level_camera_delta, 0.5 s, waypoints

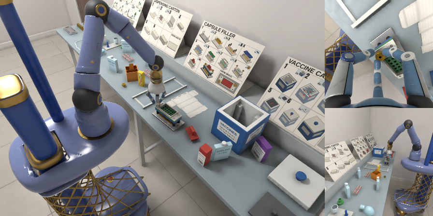R -28 810 885, 0 100 1, 91 0 -41, 23, tips 0 -19 145, 18 7 145, -19 6 146. Base. Camera 906, 0 69 72, 100 0 0

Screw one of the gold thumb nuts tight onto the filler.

R503500500500379498498t500500499i501502501m510503497 B500500500
